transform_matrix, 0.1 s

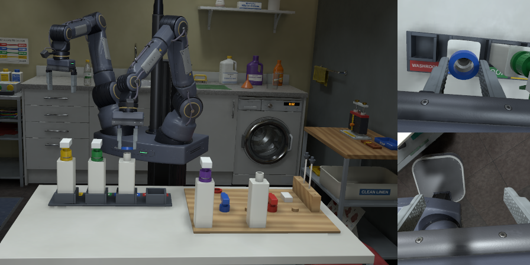R 307 -260 356, 0 0 -100, 0 -100 0, 110. L 477 166 210, 24 14 -96, 50 -86 0, 41. Base. Camera 1867 1034 635, -90 -38 -22, -40 91 5
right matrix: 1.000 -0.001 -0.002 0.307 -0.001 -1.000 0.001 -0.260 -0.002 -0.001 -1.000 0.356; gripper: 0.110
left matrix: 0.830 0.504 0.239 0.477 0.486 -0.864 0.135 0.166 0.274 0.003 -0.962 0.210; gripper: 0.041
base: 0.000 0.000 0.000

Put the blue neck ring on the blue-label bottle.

left matrix: 0.830 0.504 0.238 0.476 0.486 -0.864 0.135 0.166 0.274 0.003 -0.962 0.203; gripper: 0.033
